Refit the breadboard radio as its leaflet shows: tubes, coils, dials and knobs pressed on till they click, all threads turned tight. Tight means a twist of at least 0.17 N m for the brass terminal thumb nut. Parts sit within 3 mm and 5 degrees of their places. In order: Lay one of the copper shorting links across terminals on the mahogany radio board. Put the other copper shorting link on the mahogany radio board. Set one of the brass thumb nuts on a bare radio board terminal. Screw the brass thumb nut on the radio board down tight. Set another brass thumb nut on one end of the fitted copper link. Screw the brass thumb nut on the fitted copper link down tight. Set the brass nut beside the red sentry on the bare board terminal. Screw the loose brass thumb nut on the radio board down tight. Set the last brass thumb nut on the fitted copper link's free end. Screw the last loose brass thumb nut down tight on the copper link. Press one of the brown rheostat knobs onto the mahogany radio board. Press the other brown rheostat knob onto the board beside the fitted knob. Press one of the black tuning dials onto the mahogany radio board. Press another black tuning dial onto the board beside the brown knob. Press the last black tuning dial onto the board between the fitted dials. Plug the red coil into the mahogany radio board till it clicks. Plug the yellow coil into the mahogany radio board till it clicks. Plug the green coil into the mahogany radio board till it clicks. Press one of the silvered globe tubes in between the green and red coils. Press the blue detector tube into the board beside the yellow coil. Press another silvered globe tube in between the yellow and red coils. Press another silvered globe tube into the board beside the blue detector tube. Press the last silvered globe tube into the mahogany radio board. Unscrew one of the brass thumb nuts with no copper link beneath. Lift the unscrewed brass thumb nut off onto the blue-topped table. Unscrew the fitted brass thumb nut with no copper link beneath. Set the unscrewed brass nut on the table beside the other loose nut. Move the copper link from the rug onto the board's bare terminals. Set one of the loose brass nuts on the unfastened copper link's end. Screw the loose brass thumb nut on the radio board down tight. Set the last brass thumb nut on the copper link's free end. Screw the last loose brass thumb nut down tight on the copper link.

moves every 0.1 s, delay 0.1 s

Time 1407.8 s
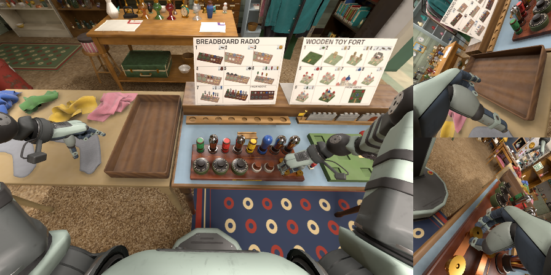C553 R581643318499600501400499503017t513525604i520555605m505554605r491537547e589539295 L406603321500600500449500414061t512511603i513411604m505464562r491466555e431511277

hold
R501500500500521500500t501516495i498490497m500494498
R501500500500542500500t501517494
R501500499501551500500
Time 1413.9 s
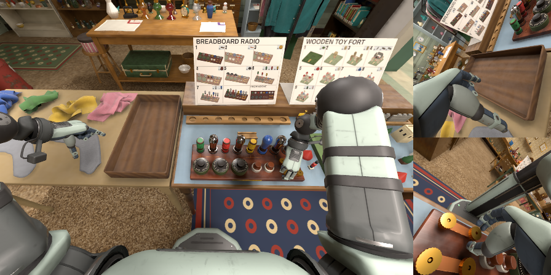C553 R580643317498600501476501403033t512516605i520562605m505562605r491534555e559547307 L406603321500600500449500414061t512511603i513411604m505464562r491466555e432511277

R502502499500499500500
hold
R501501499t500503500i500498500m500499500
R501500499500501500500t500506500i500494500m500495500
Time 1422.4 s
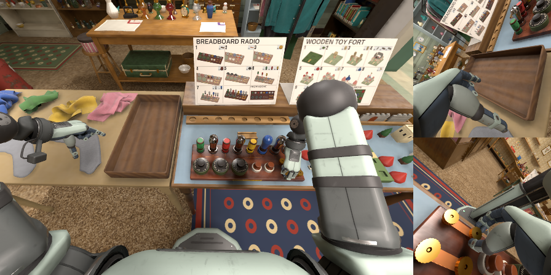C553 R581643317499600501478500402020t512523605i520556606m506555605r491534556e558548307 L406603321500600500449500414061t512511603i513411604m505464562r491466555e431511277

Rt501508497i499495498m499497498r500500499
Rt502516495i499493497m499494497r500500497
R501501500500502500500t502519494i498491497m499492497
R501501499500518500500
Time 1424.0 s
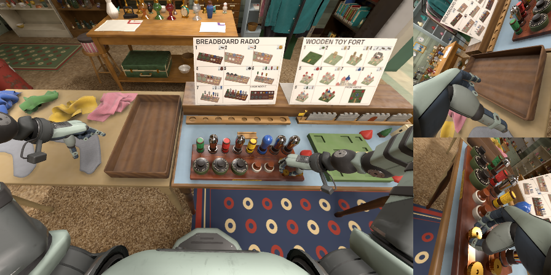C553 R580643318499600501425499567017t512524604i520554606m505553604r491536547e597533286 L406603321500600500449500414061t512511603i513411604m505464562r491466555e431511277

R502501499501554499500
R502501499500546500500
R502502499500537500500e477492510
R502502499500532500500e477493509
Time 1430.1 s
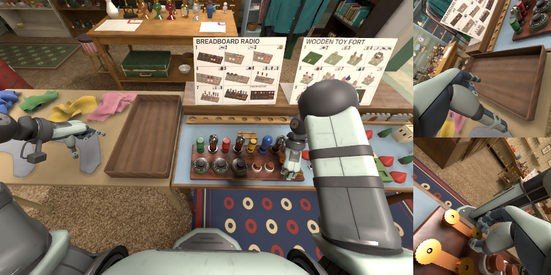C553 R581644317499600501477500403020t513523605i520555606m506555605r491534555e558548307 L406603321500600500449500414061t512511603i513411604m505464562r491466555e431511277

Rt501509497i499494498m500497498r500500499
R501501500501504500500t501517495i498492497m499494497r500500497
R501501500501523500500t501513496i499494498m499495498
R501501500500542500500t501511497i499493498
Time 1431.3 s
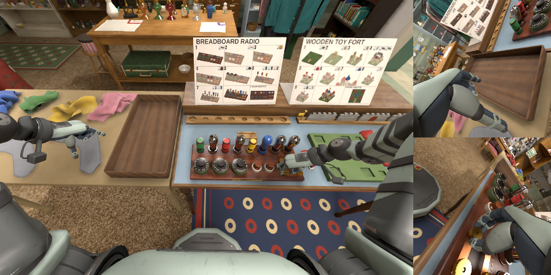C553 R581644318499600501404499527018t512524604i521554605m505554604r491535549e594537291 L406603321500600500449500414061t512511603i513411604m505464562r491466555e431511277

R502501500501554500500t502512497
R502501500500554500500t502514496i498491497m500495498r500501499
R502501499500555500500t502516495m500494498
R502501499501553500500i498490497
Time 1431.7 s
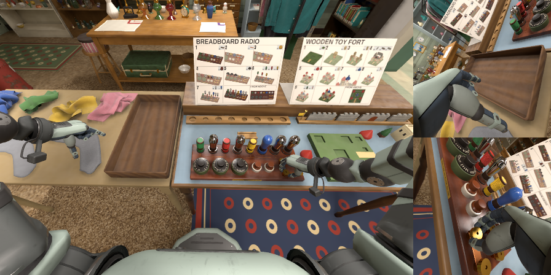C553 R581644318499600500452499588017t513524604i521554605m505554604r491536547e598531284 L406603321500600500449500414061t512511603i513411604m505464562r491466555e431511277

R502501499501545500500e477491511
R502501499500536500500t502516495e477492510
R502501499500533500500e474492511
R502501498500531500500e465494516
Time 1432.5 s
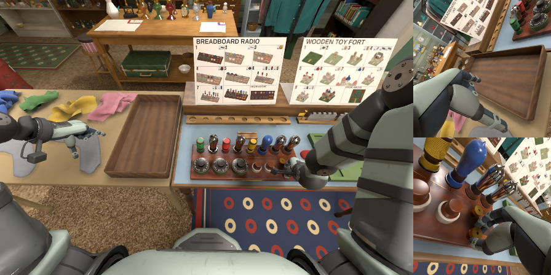C553 R581644317499600501551500586017t512524604i521554605m505554605r491536547e574527294 L406603321500600500449500414061t512511603i513411604m505464562r491466555e432511277

R502501499500539500500
R502501498501544500500
R502501498501550500500
R502501499500554500500
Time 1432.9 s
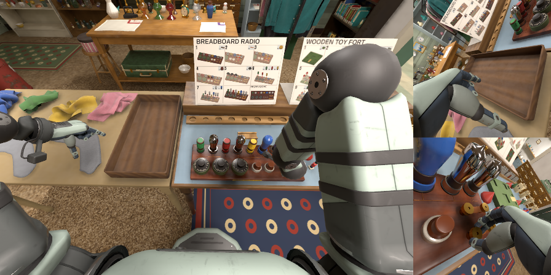C553 R581644316499600501589501545017t512524604i521554605m505554605r491536547e551530298 L406603321500600500449500414061t512511603i513411604m505464562r491466555e432511277

R501501499500555500500
R501501498500550500500
R501501498500530500500
R501501498500511500500
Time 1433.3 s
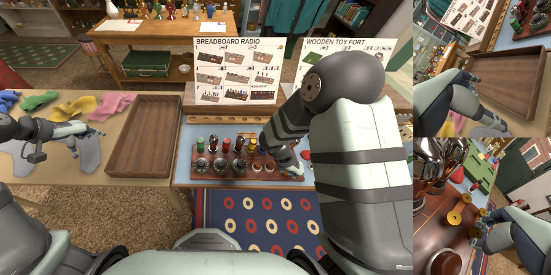C553 R581644317499600501596501473017t512524604i521553605m505554605r491536547e550532300 L406603321500600500449500414061t512511603i513411604m505464562r491466555e432511277

hold
hold
R501501498500498501500t502512497i498493498m500496499
R501501498500497501500t501503499i499498499m500499499
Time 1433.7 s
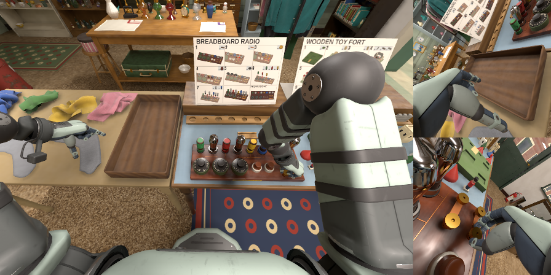C553 R581644317500600501595501469017t512524604i521554605m505554605r491536547e551533300 L406603321500600500449500414061t512511603i513411604m505464562r491466555e432511277

R501501498499493501500t500499500i500501500m500501500
R501501498499487500500
R502501499500471500500t499500500i500501500m500501500
R502501499501456500500t499500500m500502500
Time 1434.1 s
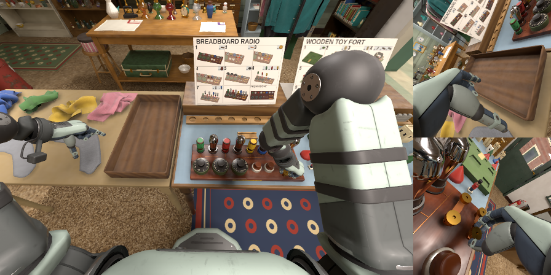C553 R581644316499600500599501484021t513521604i521555605m505555605r491536547e550532300 L406603321500600500449500414061t512511603i513411604m505464562r491466555e432511277

R502501499500448500500t499498500i500503500m500504500e497493495
R501501500500447500500t500494500i500507500m500506501r500499503
R501501500500453500500r500498505
R501500500500459500500t501497500m500503500r500498506
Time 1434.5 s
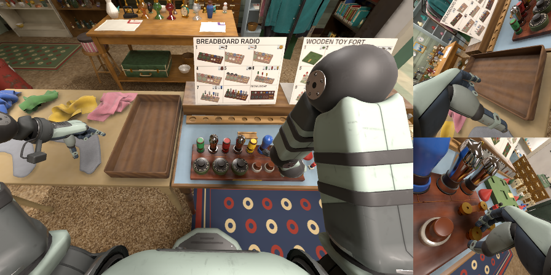C553 R581644316499600500579500561031t512517604i521561605m505560605r491535549e553529298 L406603321500600500449500414061t512511603i513411604m505464562r491466555e432511277

R502501500500463501500i499501500m500502500r500499505
R502501500500467501500
R502501499501470500500r500500502
R502501500501471500500e557498477
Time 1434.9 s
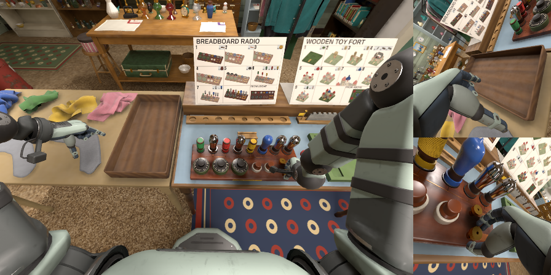C553 R581644317499600500546500589034t513516604i520562605m505562605r491534554e570527295 L406603321500600500449500414061t512511603i513411604m505464562r491466555e432511277

R502501500500471500500e543501479
R501501500500468500500e528502485
R500500500500465500500e518504491
R501500500500462500500
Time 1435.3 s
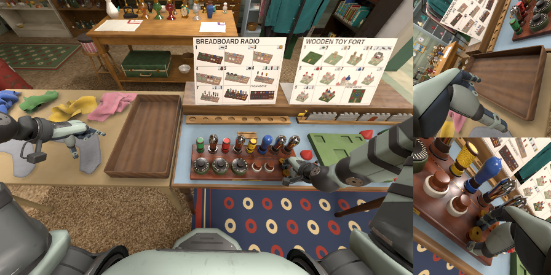C553 R581644317499600501505499600034t513516604i520562605m505562605r491534555e591528286 L406603321500600500449500414061t512511603i513411604m505464562r491466555e431511277

R501501500500455500500
R501502500500449500500
R501501500500446500500
R500501499500446500500
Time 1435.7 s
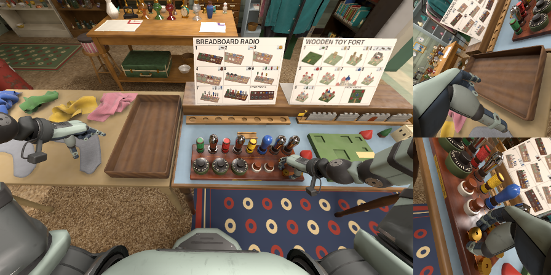C553 R581644318500600501442499581034t513516604i520562605m505562605r491534555e598531283 L406603321500600500449500414061t512511603i513411604m505464562r491466555e431511277

R500501499500447501500
R500501499500447501500
R500501499499447500500
R500501499499447499500
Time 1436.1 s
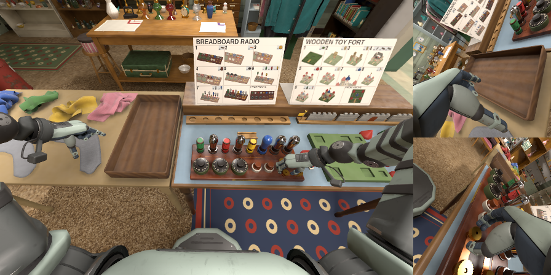C553 R580644318499600502401499516034t513516604i520562605m505562605r491534555e596536289 L406603321500600500449500414061t512511603i513411604m505464562r491466555e431511277

R499501499500446500500
R500502499500446500500
R500502499499447500500
R500501498499447500500
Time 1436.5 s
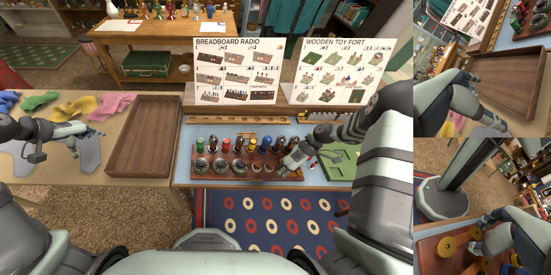C553 R580644318499600502419500441034t513516604i520562605m505562605r491534555e584542299 L406603321499600500449500414061t512511603i513411604m505464562r491466555e431511277

R501501498500447500500
R501501499500453500500
R500501499500473500500
hold
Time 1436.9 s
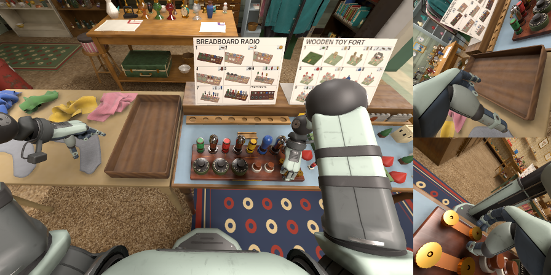C553 R581644317499600501477500403034t513516604i520562605m505562605r491534555e561547307 L406604321500600500449500414061t512511603i513411604m505464562r491466555e432511277

R502501499
hold
Rt500503500i500497500m500498500
Rt500506500i500494500m500494500
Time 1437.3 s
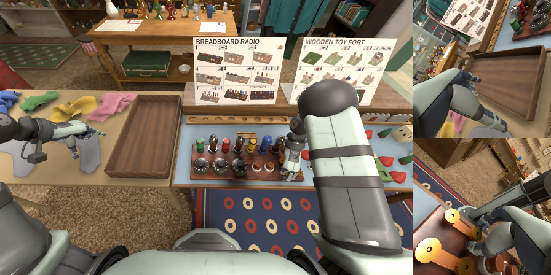C553 R580644317498600501479501402033t513516604i520562605m505562605r491534555e558548307 L406603321499600500449500414061t512511603i513411604m505464562r491466555e431511277

R501501499500501500500t500509500i500491500m500491500
Rt500509500i500495500m500495500
R502501499500501500500t500501500i500494500m500495500
Rt500504499i500497499m500498499
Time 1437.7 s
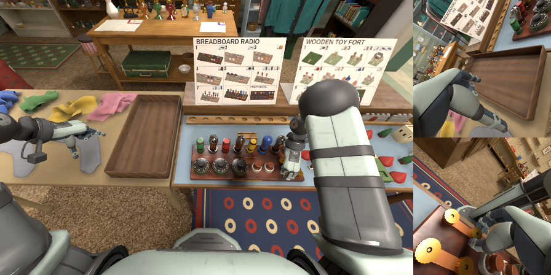C553 R581644317499600501478501403020t513523605i520556606m505555605r491534555e558548307 L406603321500600500449500414061t512511603i513411604m505464562r491466555e431511277

Rt501511497i499494498m500495498r500500498
R501501500t502516495i499493497m500494497
R501501500500507500500t502513496i499494498m500495498r500500498
R501501500501527500500t501513496i499492498m500494498r500500498
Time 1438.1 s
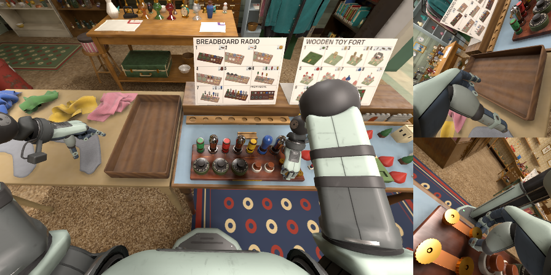C553 R581644317499600501476500403018t513524604i520555605m505554605r491534553e559548307 L406604321500600500449500414061t512511603i513411604m505464562r491466555e431511277

R502501500501546500500r500500498
R502501500500553501500r500500498
R501501500500554501500t502513497r500500498
R501501500500555500500t503514496i499491497m499492497r500500498
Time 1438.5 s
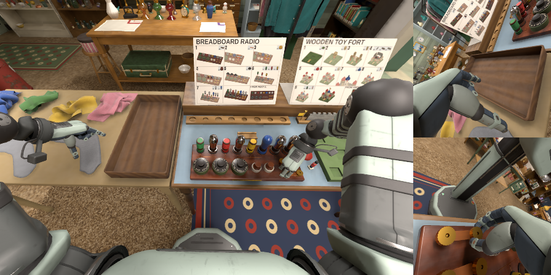C553 R581644317499600501423500437018t512524604i520555605m506554605r491534551e577544303 L406603321500600500449500414061t512511603i513411604m505464562r491466555e431511277

R502501500501554500500t503515496r500501498
R502501500501554500500t503512497i498492498m500493498r500501498
R502501500500554500500i498492498r500501498
R502501499500554501500
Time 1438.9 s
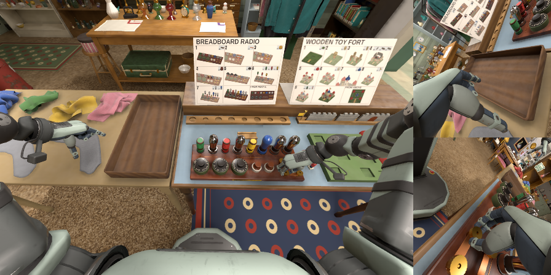C553 R581644318499600501402499521018t513524604i520555606m505553605r491535548e595537290 L406603321500600500449500414061t512511603i513411604m505464562r491466555e431511277

R502501499501554501500r500501499
R502501499501554500500t501514495i498491497m499494497
R502501499500555500500t502516495i498490497m499493497
R502501499500555500500t502518494m499492497
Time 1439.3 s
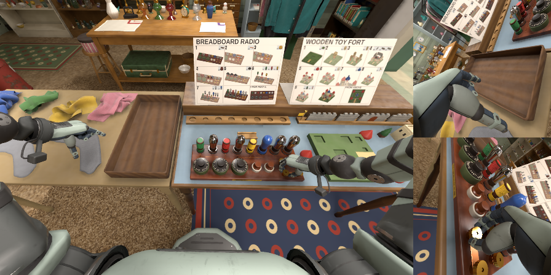C553 R581644318499600501439498579017t513524604i520554605m505553605r491536547e599533284 L406603321500600500449500414061t512511603i513411604m505464562r491466555e431511277

R502501499500551500500
R502501499501543499500i498489497e476491512
R502501499500536499500i499490497m500493497e476492511
R502501498500532500500t501513497i499492498m501495498e473493513
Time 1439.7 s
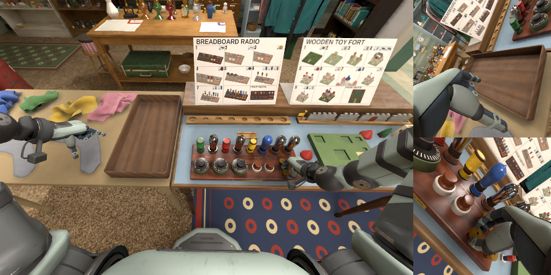C553 R581644317499600501503499600017t513524604i520554606m504553605r491536547e594529285 L406604321500600500449500414061t512511603i513411604m505464562r491466555e431511277

R502501498500530500500e462495519
R502501498500529500500
R502501499500529500500t502514496i498491497
R502501499500529500500t502513496
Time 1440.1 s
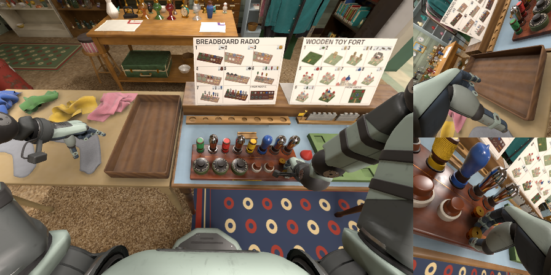C553 R581644317499600501544500590017t513524605i520555606m506553605r491536547e581527291 L406603321499600500449500414061t512511603i513411604m505464562r491466555e431511277

R502501499501534500500
R502501499501540500500
R501501499500545500500i499492498
R501501499500550500500
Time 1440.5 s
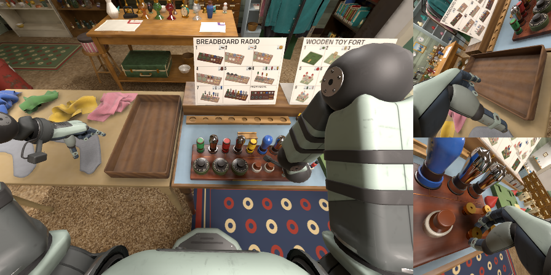C553 R581644317499600500583501556018t513523604i520554605m506553605r491536547e556530298 L406604321500600500449500414061t512511603i513411604m505464562r491466555e432511277

R501501499501554500500t502514496
R501501499501556500500
R501501499500547500500t503516495i498492497m499494497
R501501499500527500500t503518494i498491497m499493497
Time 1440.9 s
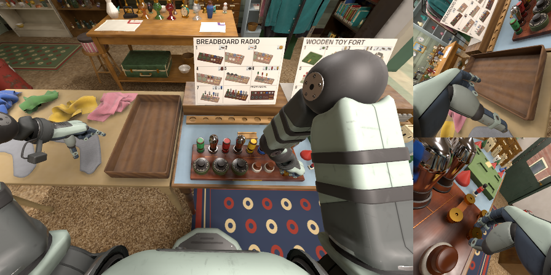C553 R581644317499600501599501483017t512523604i521554606m506553605r491536547e551532300 L406603321500600500449500414061t512511603i513411604m505464562r491466555e432511277

Rt504519494i498490497m499492497
Rt503515496i498493498m500495498
Rt503513496
hold
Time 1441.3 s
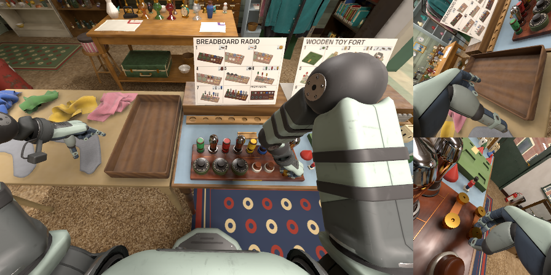C553 R581644317500600501595501469017t513523604i520554605m505553605r491536547e552533301 L406603321500600500449500414061t512511603i513411604m505464562r491466555e432511277

Rt502512497i499494498m500496498
R501501499500499501500t501505499i500497499m500498499
R501501499500498501500t499500500i501500500m500501500
R501501499500495500500t500499500i500501500
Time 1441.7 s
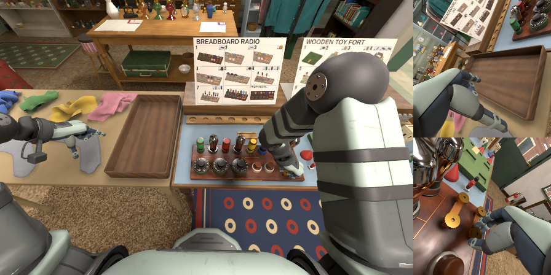C553 R581644316499600501596501470019t513522605i520554605m505553605r491536547e552533300 L406603321500600500449500414061t512511603i513411604m505464562r491466555e432511277

R501501499500490500500m500501500
R501501499500475500500t500499500i499501500m500501500
R502501499500458500500t500498500i500502500m500503500
R502501499500448500500t500495500i500506500m500507500r500499502
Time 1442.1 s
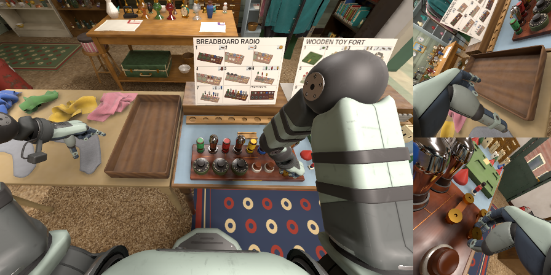C553 R581644316499600501600501496022t513520605i520556606m505555605r491536547e551532300 L406603321500600500449500414061t512511603i513411604m505464562r491466555e432511277

R502501499500447500500i500506500m500507500r500499504
R501501500501452500500r500498505
R501501500501458500500t499499500r500499505
R501501500500462500500r500499504
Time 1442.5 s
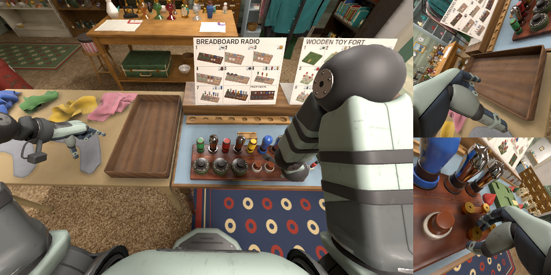C553 R581644316499600501577500564033t513516605i520562606m505562605r491534552e553530299 L406603321500600500449500414061t512511603i513411604m505464562r491466555e432511277

R502501500500466500500r500500503e559491485
R502501500500469500500
R502501500500470500500e555496477
R502500500500469500500e540499480
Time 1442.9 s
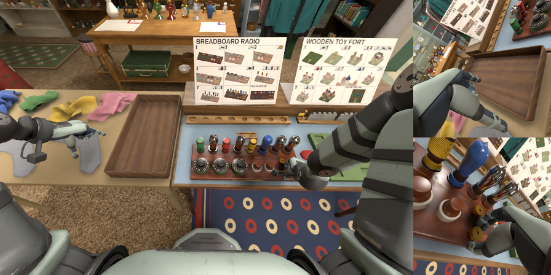C553 R581644317499600501539500592034t512516605i520562606m505562605r491534555e577527293 L406603321500600500449500414061t512511603i513411604m505464562r491466555e431511277

R501500500500467500500e527502486
R501501500500466500500e518504492
R501501501501463500500
R501501500500456500500
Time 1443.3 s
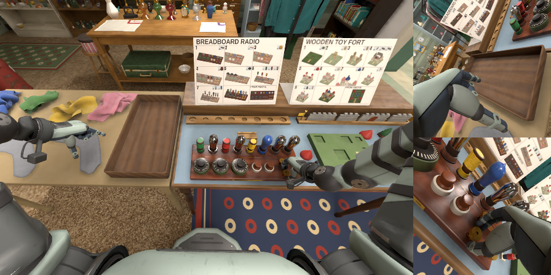C553 R581644317500600501486499599033t512516605i520562606m505562605r491534555e594530285 L406604321500600500449500414061t512511603i513411604m505464562r491466555e431511277

R501501500500449500500
R501501500500446500500e500507506
R500501499500446500500e488510517
R500501499499446500500
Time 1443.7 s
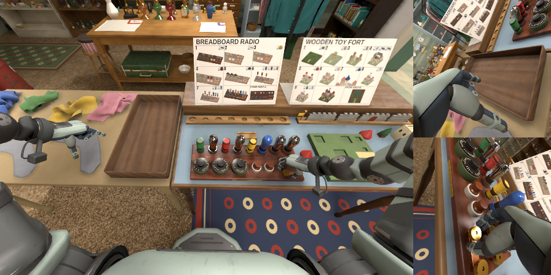C553 R581644318500600502428498570033t512516605i520562606m505562605r491534555e598532285 L406603321500600500449500414061t512511603i513411604m505464562r491466555e431511277

R500502499499447500500
R500502499499446500500
R500501498500447500500
R500501499500447500500
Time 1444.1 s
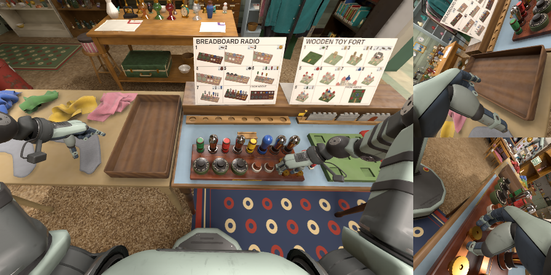C553 R581644318500600502400500498033t512516605i520562606m505562605r491534555e591538293 L406603321499600500449500414061t512511603i513411604m505464562r491466555e431511277

R500501499499447500500
R500501498499446500500
R500501498500446500500
R500501499500447500500
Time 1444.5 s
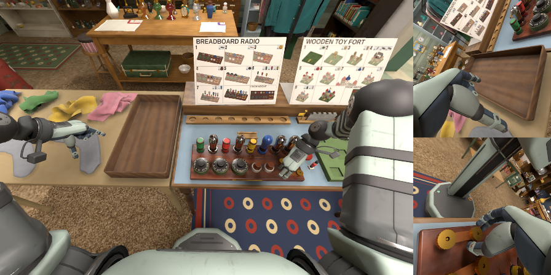C553 R580644317499600502430500428033t512516605i520562606m505562605r491534555e578545302 L406603321499600500449500414061t512511603i513411604m505464562r491466555e431511277

R500501499500452499500
R500501499500471499500
hold
R503502499500499500500
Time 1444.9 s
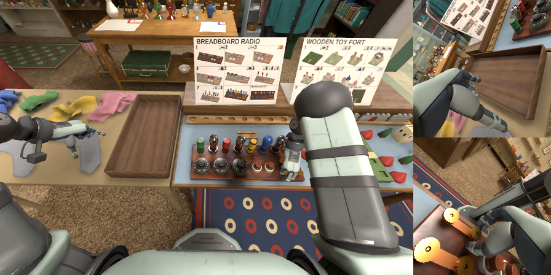C553 R581644317499600501479501402033t512516605i520562606m505562605r491534555e557549308 L406603321500600500449500414061t512511603i513411604m505464562r491466555e432511277

hold
R501501499t500503500i500497500m500498500
R500500499500501500500t500506500i500493500m500495500
R501500500500502500500t500509500i500491500m500492500
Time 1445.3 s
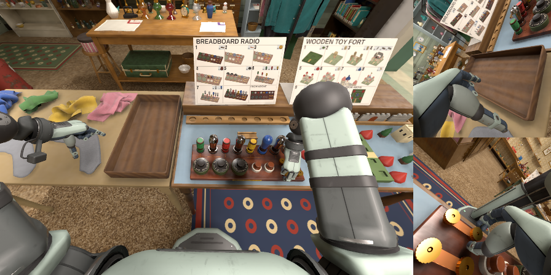C553 R581644317499600501479501402031t512517605i520561606m505561605r491534555e557549308 L406603321500600500449500414061t512511603i513411604m505464562r491466555e432511277

Rt500505500m500495500
Rt500505500m500495500
Rt501504499i500496499m500499500
Rt501511497i499493498m500496498r500500499
Rt502517494i498490496m500493496r500500497
R501501499500505501500t502518493i498489496m500492496
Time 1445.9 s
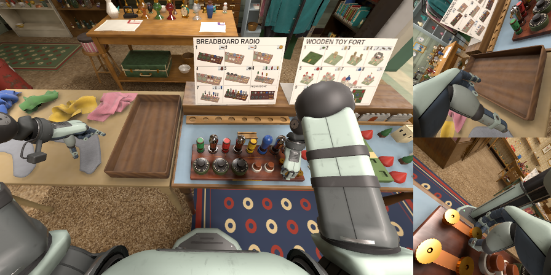C553 R581644317499600501477501403019t513523605i520555606m505555605r491534555e558549308 L406603321500600500449500414061t512511603i513411604m505464562r491466555e432511277

R501501499500525501500t501518494i498488496m500492497
R501501500501544500500r500500498
R501501500501553500500t502518494r500500498
R501500500500555501500r500500498
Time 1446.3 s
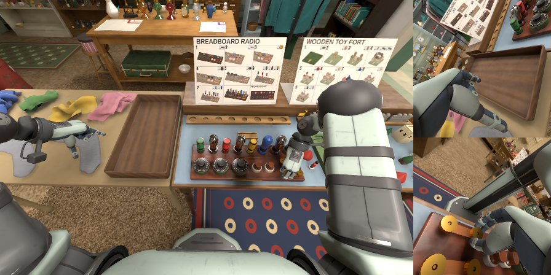C553 R581644317500600501438501421017t511524604i520554605m505554605r491534552e575545304 L406603321500600500449500414061t512511603i513411604m505464562r491466555e431511277

R501500500500555501500
R501501500501555500500r500501498
R502501500501554500500
R502500500500554501500
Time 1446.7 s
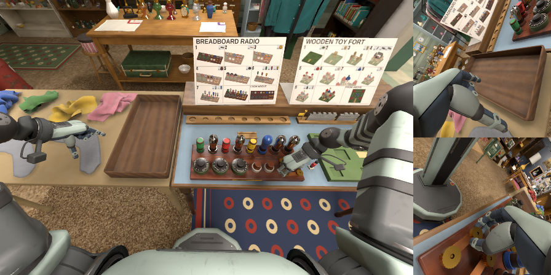C553 R580644317499600501402500481017t512524604i520554605m505554605r491534550e588541297 L406603321500600500449500414061t512511603i513411604m505464562r491466555e431511277

R502501500500555501500t503518494r500501498
R502501500501555500500
R502501500501554499500
R502501500500554500500
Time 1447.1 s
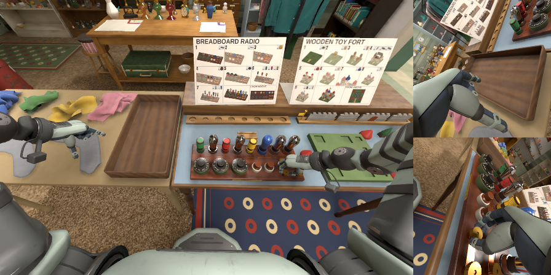C553 R581644318499600501418498557017t512524604i520554605m505554605r491536547e596534288 L406603321500600500449500414061t512511603i513411604m505464562r491466555e431511277

R502501500500555500500
R502501500501553500500
R502501499501544499500e476491510
R503501499500536500500e476491509
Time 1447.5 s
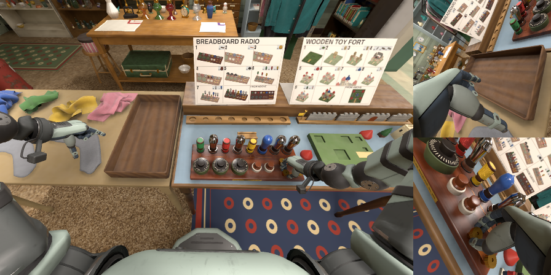C553 R581644317499600501482499598017t512524604i520554605m505554605r491536547e593530286 L406603321500600500449500414061t512511603i513411604m505464562r491466555e431511277

R503501499500532500500e472492511
R503501499501524500500e473494511
hold
R503501499
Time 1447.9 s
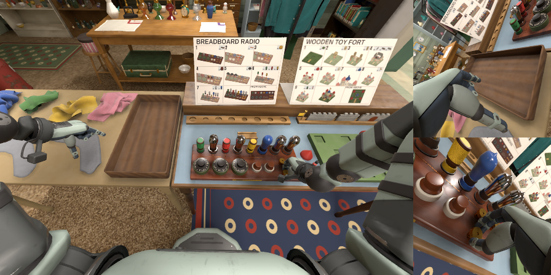C553 R581644317499600501527499596017t512524604i520554605m505554605r491536547e585528290 L406603321500600500449500414061t512511603i513411604m505464562r491466555e432511277

hold
hold
R503501499499508500500t504526489i498485495m499489495e482497507
R503501499499519500500t505528488i498484494m499488495
